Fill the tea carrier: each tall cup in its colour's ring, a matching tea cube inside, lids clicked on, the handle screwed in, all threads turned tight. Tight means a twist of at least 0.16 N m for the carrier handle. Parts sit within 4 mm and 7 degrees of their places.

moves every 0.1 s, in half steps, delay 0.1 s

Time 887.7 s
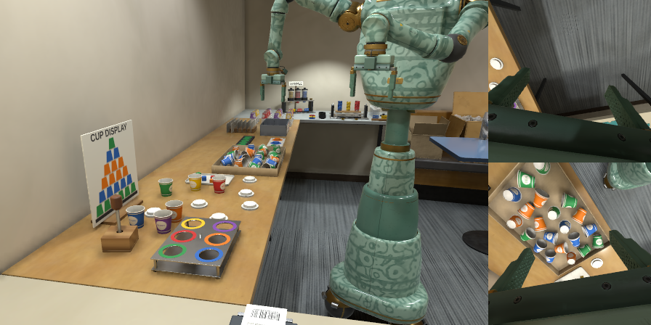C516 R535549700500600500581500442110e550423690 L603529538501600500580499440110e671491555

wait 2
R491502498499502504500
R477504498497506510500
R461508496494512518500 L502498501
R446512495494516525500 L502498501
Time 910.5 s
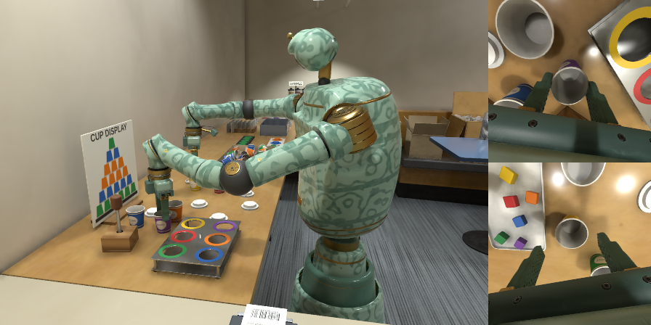C516 R449605598500600500511500401078e505552644 L436618503500600500548500412049e496572464

L501480498
L503460500
L512434497
L525416494
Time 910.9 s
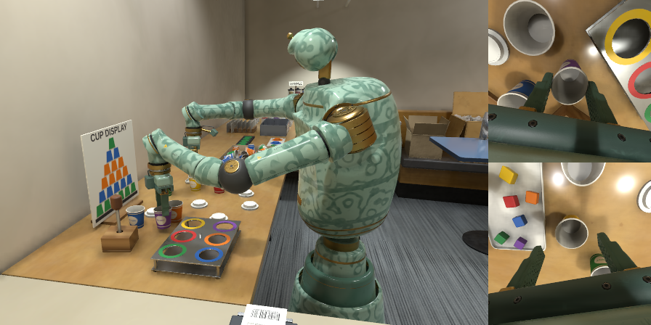C516 R449605598500600500511500401078e505552644 L437613503500600500548500412048e496571463

L544418488500506500500
L562432484500514500500
L574454481500524500500e509470422
L584472478498532499500
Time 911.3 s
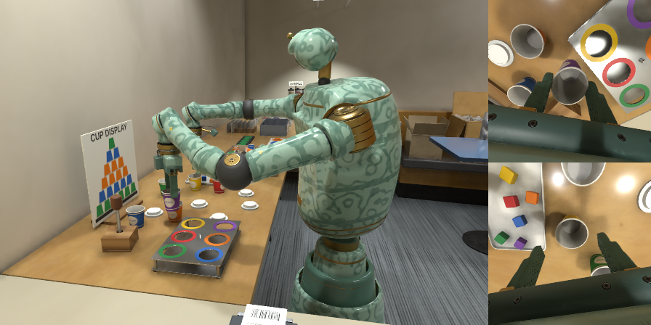C516 R449605598500600500511500401078e505552644 L446597500499600500542501409048e495565453

L598490476500534497500
L605496474500534497500
L602504474500534497500
L592508477500536497500e530514450
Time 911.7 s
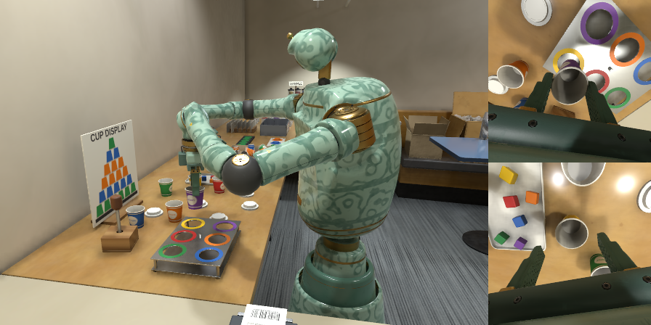C516 R449605598500600500511500401078e505552644 L466595495498600500520500402048e500562437

L586520479500528497500e531524458
L577530480500518497500e532528464
L555538486500510497500
L530538493
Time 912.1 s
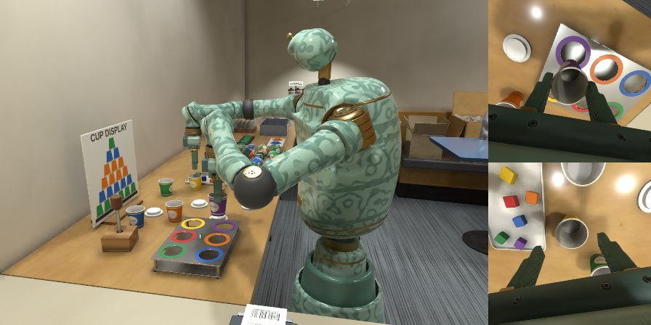C516 R449605598500600500511500401078e505552644 L482600491499600500502500400048e506566427

L511526498
hold
hold
hold
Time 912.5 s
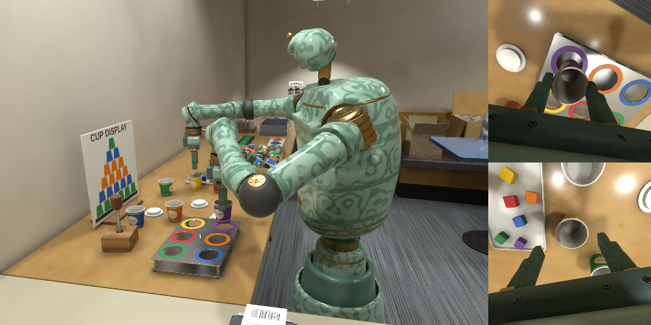C516 R449605598500600500511500401078e505552644 L485604491500600500501500400048e509570426

hold
R501512498 L504510501
R500526497 L506524502
R498544496 L505540504
R498554496 L502550501e521548508
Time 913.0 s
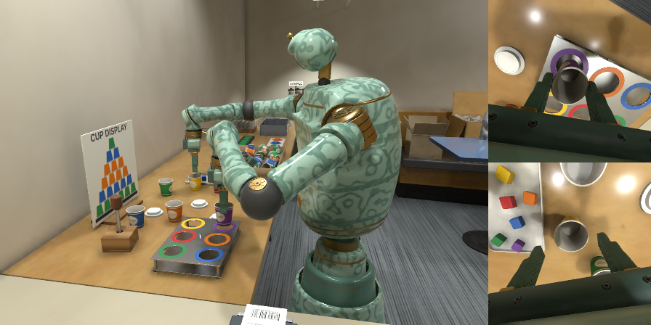C516 R449609598500600500511500401078e505553643 L485608491500600500501500400048e510572426

R500550497 L500544500e521546508
R501534498 L500532500
R501518498 L502518501
R501508498 L502508501
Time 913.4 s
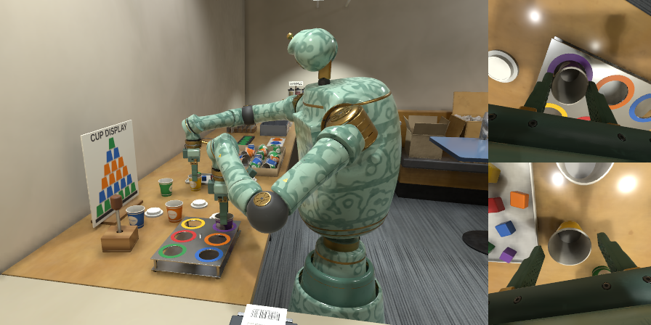C516 R449618597500600500511500401078e505558642 L485616491500600500501500400048e514580428

hold
R502500501 L501500498
R502500501500500500469 L501500498500500500516
hold
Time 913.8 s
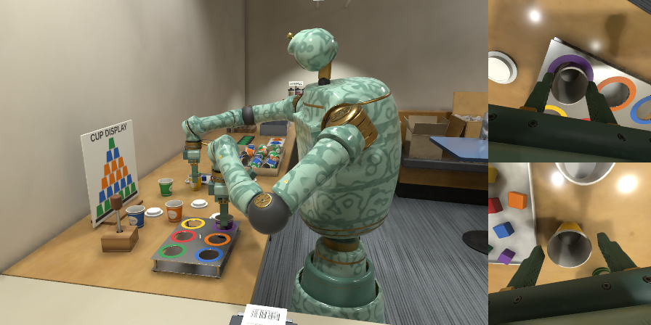C516 R449619597500600500511500401077e505559642 L485617491500600500501500400049e514581428

hold
hold
hold
hold
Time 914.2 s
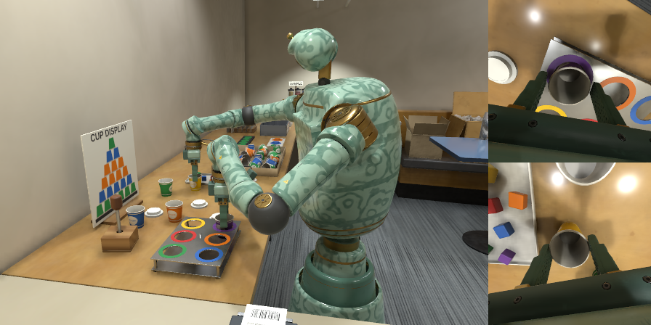C516 R449619597500600500511500401052e505559642 L485617491500600500501500400064e514581428

hold
hold
R501480498500500500496 L500482500
R501460498 L501464496
R503432490 L495446476
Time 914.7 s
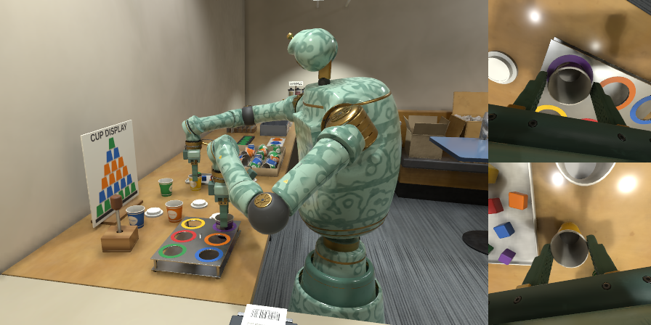C516 R449618597500600500511500401049e505558642 L485616491500600500501500400064e514580428

R505416476 L490442453
R507416450 L485452426e524464451
R508430426 L480468407500500500514e541482446
R513452407 L477482398e548490446
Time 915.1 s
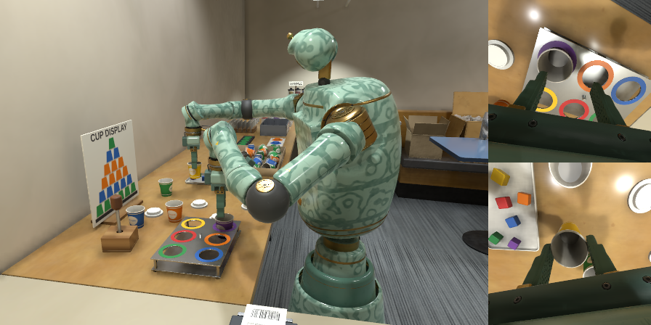C516 R449602592500600500511500401048e502550641 L483605483500600500501500400064e514571420

R513474397 L477488398e549492452
R512488394 L476492399e548492459
R513496392 L477492400e544492465
R515498394 L479492402e540494470
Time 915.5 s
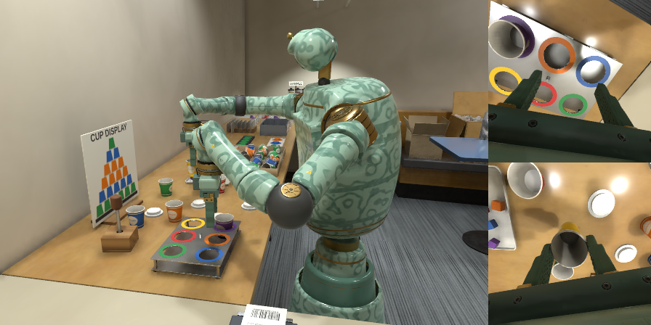C516 R452595571500600501511501401048e494546629 L478602461500600501501501400078e525569410

R515500394 L480492407e532496477
R515498391 L482494427
R515500391 L489496452
R515498391497500500500 L495498476
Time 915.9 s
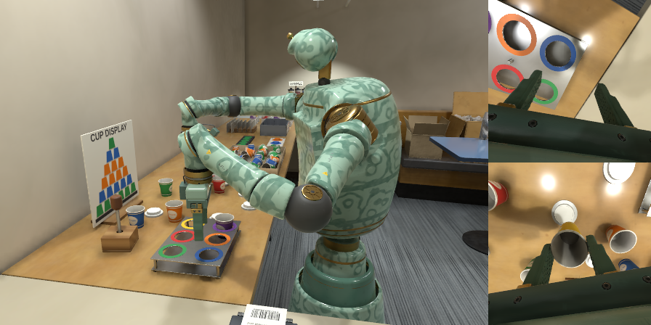C516 R454595549500600501511501401048e486544613 L474601442500600501501501400078e532568405

R515498394 L499498492
R514500395
R515500391 L502498501
R515502391
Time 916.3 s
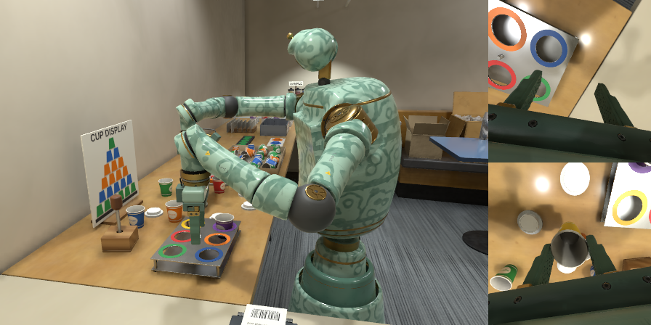C516 R457595526500600500511500401048e483543594 L473600439500600500501500400078e533568404

R515506394
R512518401
R512532411
R506538442
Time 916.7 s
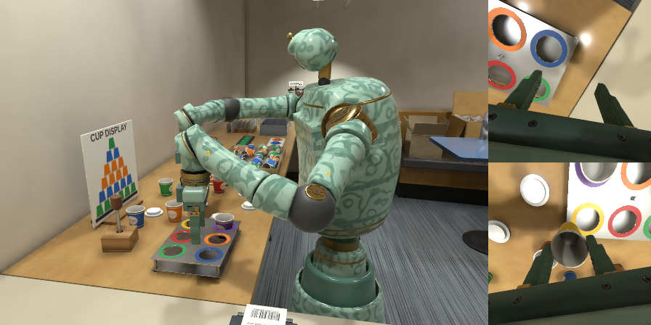C516 R460597504500600500511500401048e485543572 L473600439500600500501500400078e533568404

R504538471
R500524493
hold
hold
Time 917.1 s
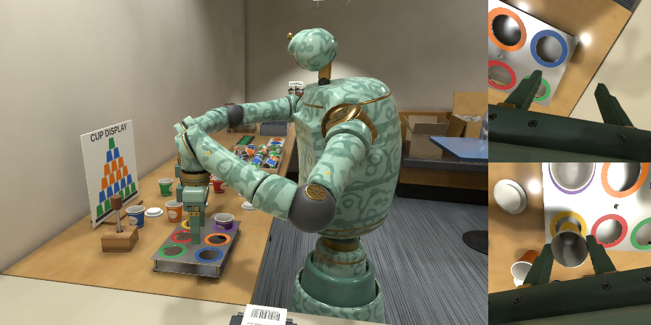C516 R461604496500600500511500401048e488548563 L473600439500600500501500400078e533568404

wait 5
L502498501
hold
hold
hold
R500510503501500498500
R499524504
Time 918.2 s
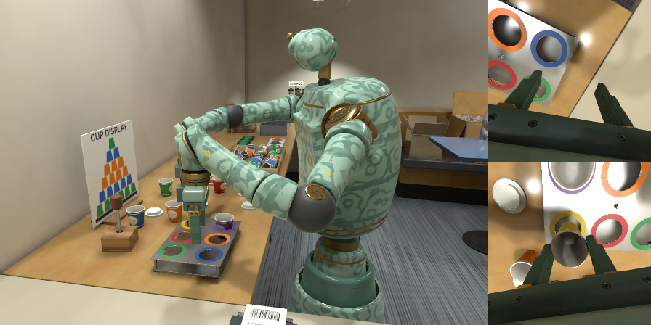C516 R461605496500600500511500401048e488548563 L473600439500600500501500400078e533568404

R499542504
R500552503
R502546501
R502532501
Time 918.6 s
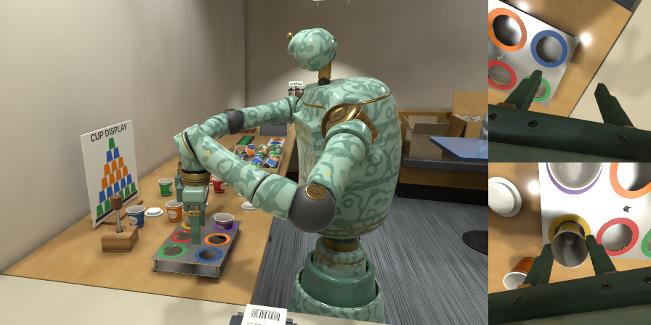C516 R461614497500600500511500401048e488552563 L473600439500600500501500400078e533568404

R500518500
R500508500499500502516
R500502500
R502502501500500500500
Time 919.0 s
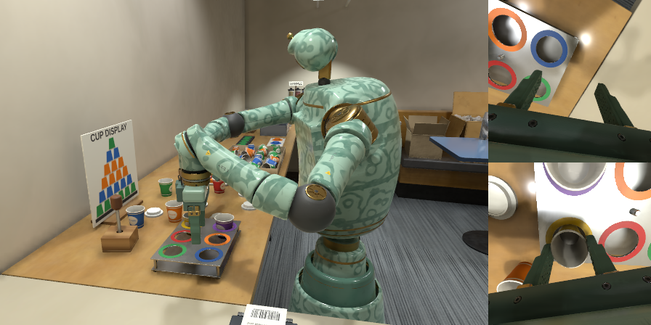C516 R460617496500600500511500401061e489555563 L473600439500600500501500400078e533568404

R502500501
hold
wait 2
R500480500 L494500518
R502462504 L486500539500502500500
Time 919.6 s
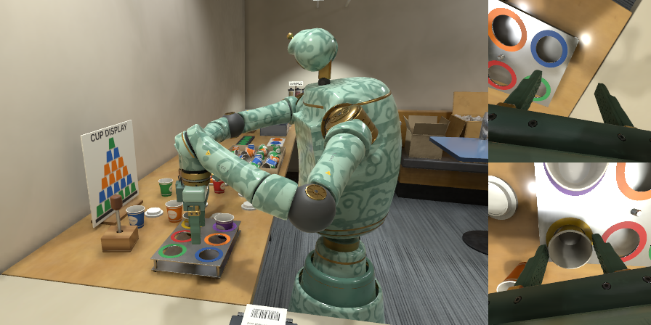C516 R461617497500600500511500401064e489555563 L473600440500600500501500400078e533568404

R508444523 L477502568500506500500
R518440546 L469502587500506500500
R528450573 L461502601499506502500
R534468591500500500514e481484606 L461502606499506502500
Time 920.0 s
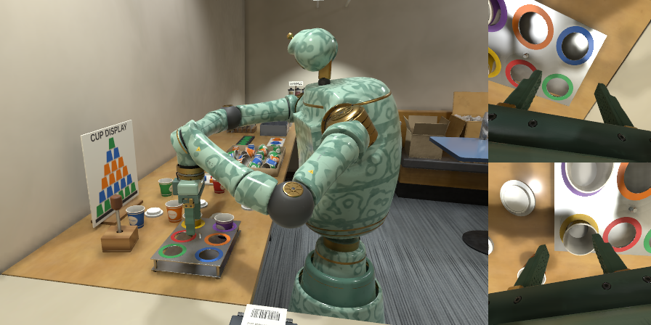C516 R463606503500600500511500401064e486550569 L468601454501600500498500400078e524568410

R537482600 L462504607500508500500
R539488602 L462504607502508501500
R539492602 L461504606502508501500
R539494602 L461504606502508501500e447506590
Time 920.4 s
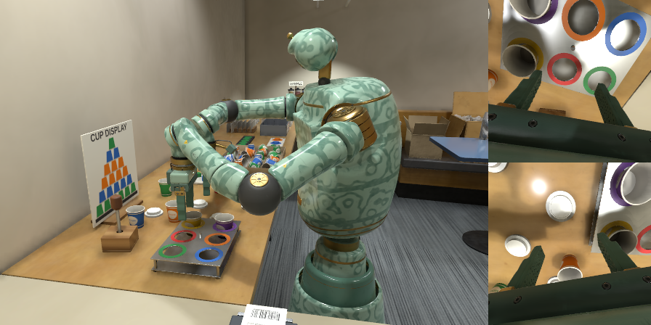C516 R470603523499600499511500401078e483547592 L459602476500600500492500400078e509568425

R539494602 L461504606502506501500e452508597
R540494603 L461504606502506501500e459506602
R537494600 L461504606502508501500e465502606
R535494594 L462504604500508503500e474500611
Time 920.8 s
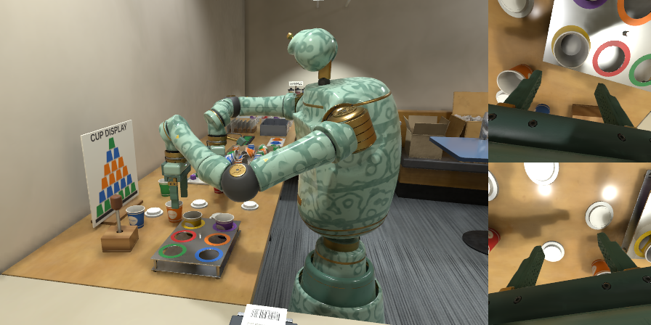C516 R478601544499600499511499401078e487545613 L451603498501600500487500401078e499569445

R528496573 L461506601500508503500e482498614
R520496550 L465510596502508501500
R511498526 L472516574
L482518547
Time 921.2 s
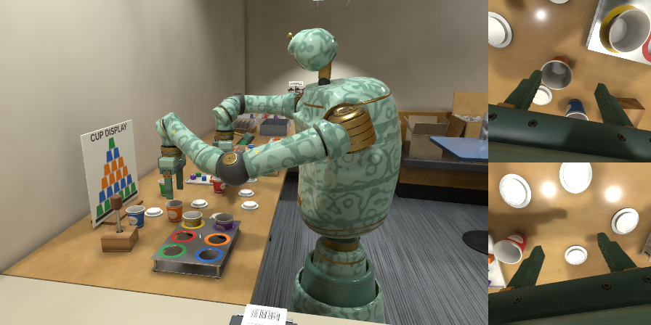C516 R483600557500600499511499401078e493544628 L443605519501600500482500402078e494568469

L492512521
hold
hold
hold
hold
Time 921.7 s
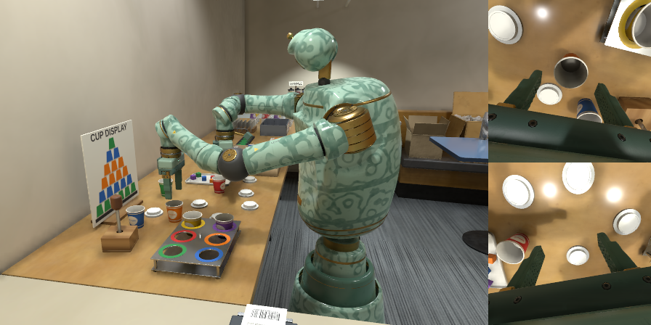C516 R483600558500600500511500401078e494544629 L441607523500600500482500402078e495567476

L501510498
L501522498
L500536497
L501544498
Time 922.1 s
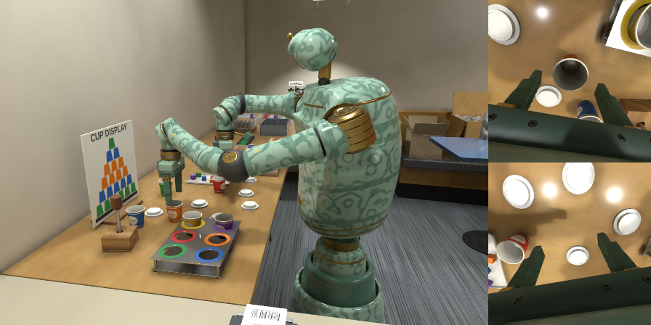C516 R483600558500600500511500401078e494544629 L441610523500600500482500402078e495568476

L501540498
L500528500
L500516500
hold
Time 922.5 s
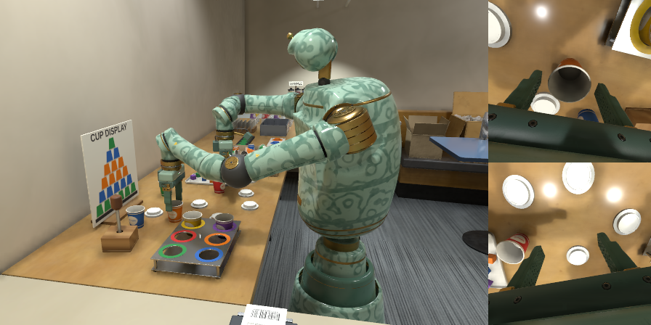C516 R483600558500600500511500401078e494544629 L441618523500600500482500402078e496572477

L501502498
hold
L502500501500500500469
hold
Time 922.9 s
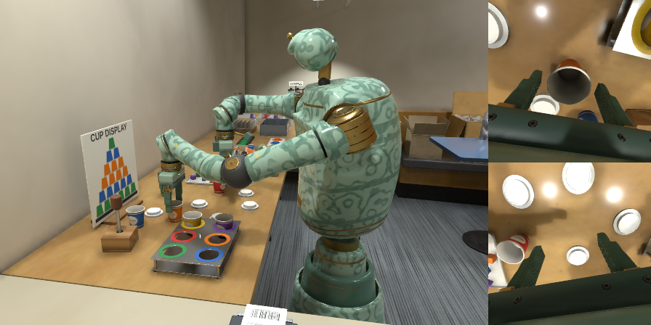C516 R483600558500600500511500401078e494544629 L441619522500600500482500402073e497573476

hold
hold
hold
hold
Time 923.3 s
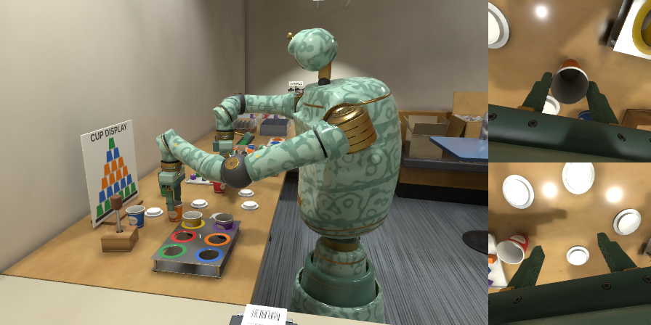C516 R483600558500600500511500401078e494544629 L441619523500600500482500402050e497572477

hold
R496500515500498500500 L501480498499500502496
R492502531500494500500 L502458497
R486506555500490500500 L510428490
R480508573502488501500 L518412479500502500500
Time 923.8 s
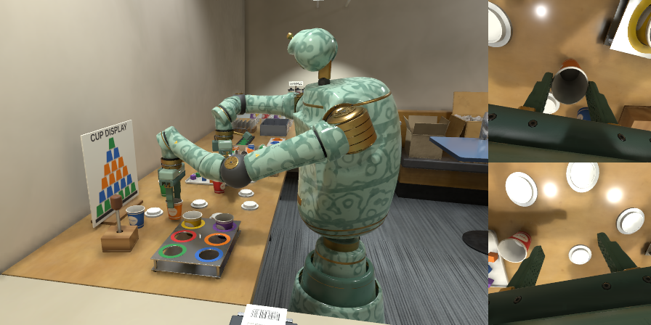C516 R482601561500600500513500401078e495544632 L441615522499600500482500402049e496571476

R476510585502484501500 L532416461501508498500
R475512589500484500500 L544434445500514497500e492462414
R475514586500484500500 L553456432498524499500e498464396
R478516579502484501500 L558476426498532499500e511474393
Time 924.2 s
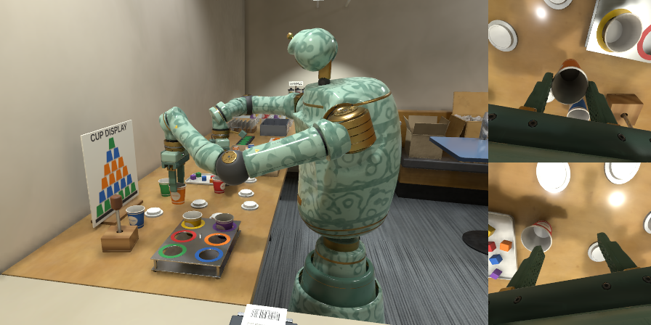C516 R477603577500600500523500403078e505547644 L447599515499600500477500403048e494565463

R485520556 L566492419500534497500
R490520533502496501500 L569496414500534497500
R498512513 L572500411500532497500e541494396
L570500410500530497500
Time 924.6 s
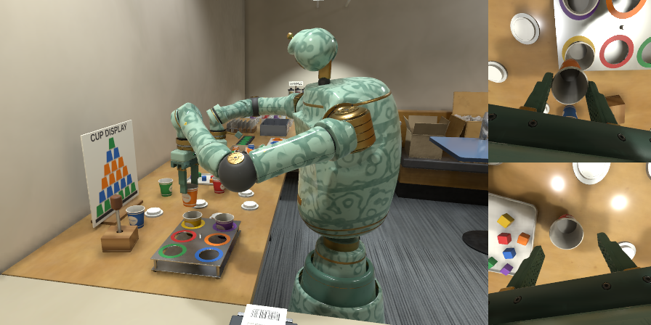C516 R474607590500600500531500405078e512550651 L460595499499600500455500411048e498562441

L567504415500532497500
R500500500 L562508424498536499500
L557518430498528499500
L551528438497518498500
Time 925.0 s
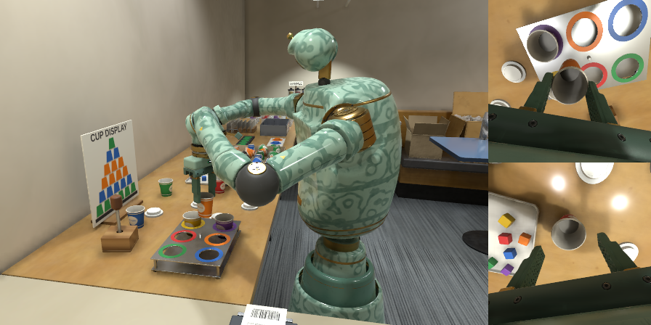C516 R474608590500600500531500405078e513550651 L473596482499600501435500424048e509563422

L536538455500510497500e548532466
L519538474e534536485
L508526489
hold
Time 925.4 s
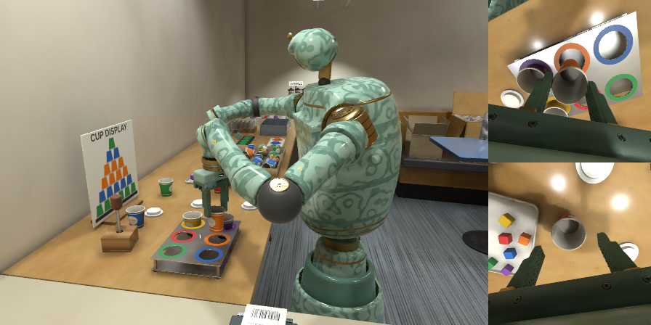C516 R474608590500600500531500405078e513550651 L481603472500600501429500430048e519569414

hold
hold
hold
R502508501 L501512498
R504520501 L501524496
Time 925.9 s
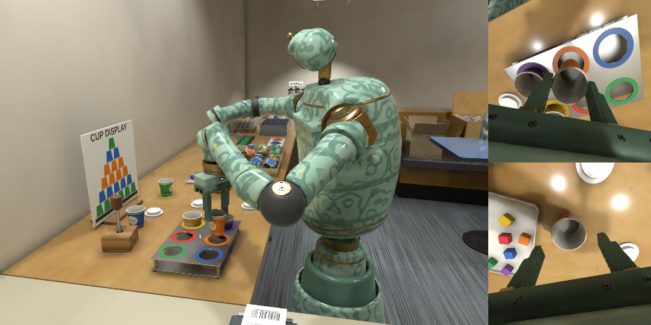C516 R474608590500600500531500405078e513550651 L481604472500600500429500430048e520570414

R504536501 L501540496
R502542501 L501550498
R502538501 L502546501
R502528501 L500532500e513530510
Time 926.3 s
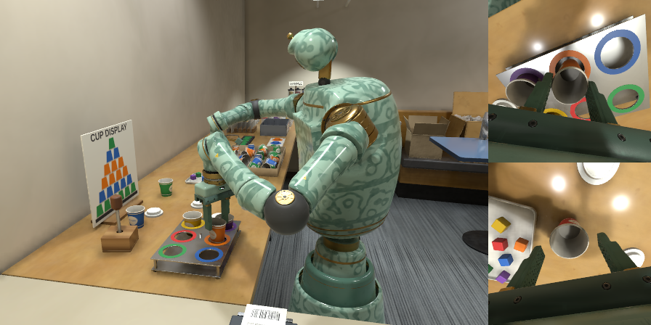C516 R474614590500600500531500405078e513553651 L481612471500600500429501430048e523575415

R502518501 L500518500499500502500
R501508498 L502510501
hold
R500500500
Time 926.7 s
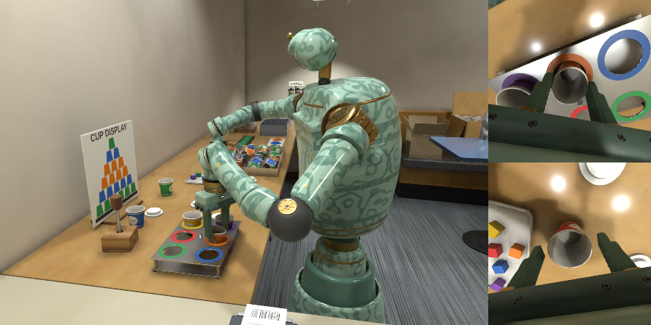C516 R474619590500600500531500405078e513555650 L481617471500600500429500430048e525579416

R500500500500500500469 L501500498500500500516
hold
hold
hold
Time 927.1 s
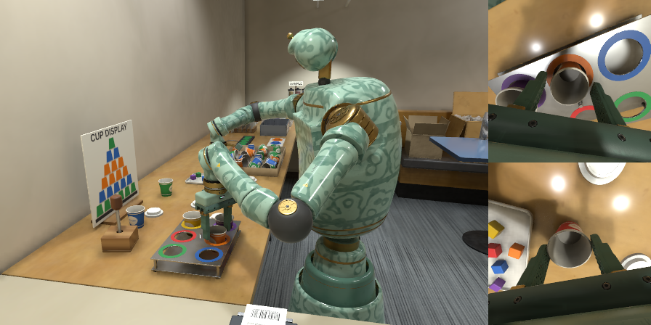C516 R474619590500600500531500405057e513555650 L481617471500600500429500430064e525580416

hold
hold
hold
hold
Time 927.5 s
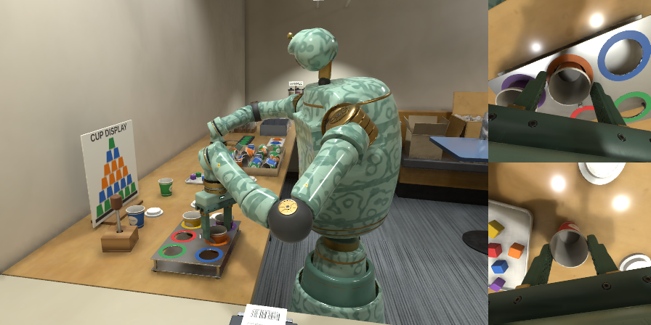C516 R474619590500600500531500405050e513555650 L481617471500600500429500430064e525580416

R502482501500500500496 L502480501
R501460498 L500460497
R497434490 L495442476
R494418478 L489438452
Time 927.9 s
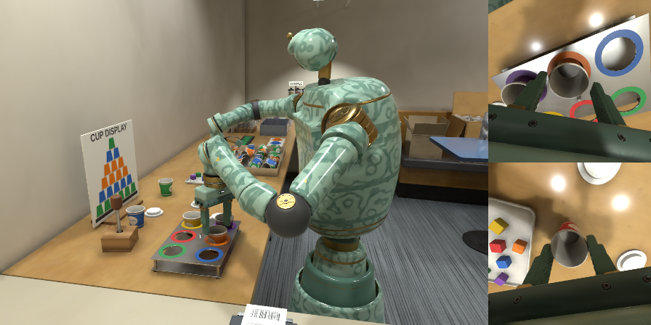C516 R474614590500600500531500405049e513553651 L481612471499600500429500430064e523576415

R488416453 L480448423e522462464
R482430431 L478468406500500500495e534478465
R475452414 L476480399e538488469
R471472403 L475486404498500499496
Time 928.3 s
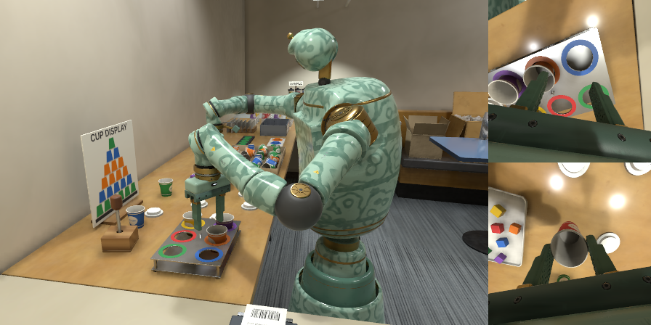C516 R471598579500600500531500405048e506546645 L477602454499600500429500430059e527568408

R469488399e437498415 L480490423
R470496397 L488494446
R470500397 L495496474
R470500397497500500500 L497496490
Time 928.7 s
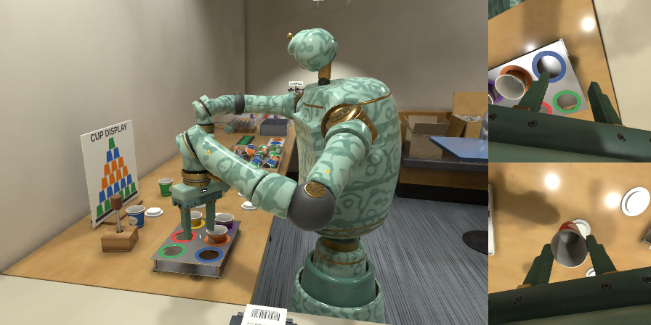C516 R464595558500600501531501405048e492544627 L473601440500600500429500430057e532567404

R472500401 L500498500
R473500407
R478500426 L502500501
R484500448
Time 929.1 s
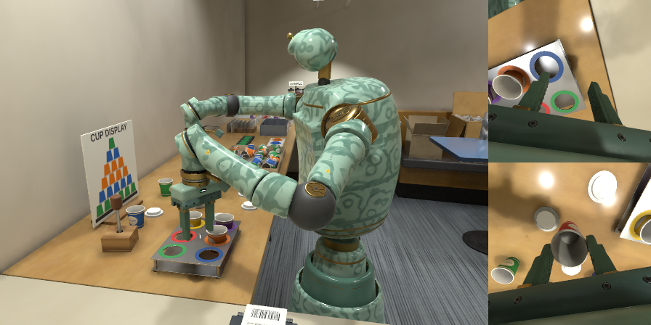C516 R458595538501600500531500405048e485543607 L473601439500600500429500430057e533566404

R491500476
hold
hold
hold
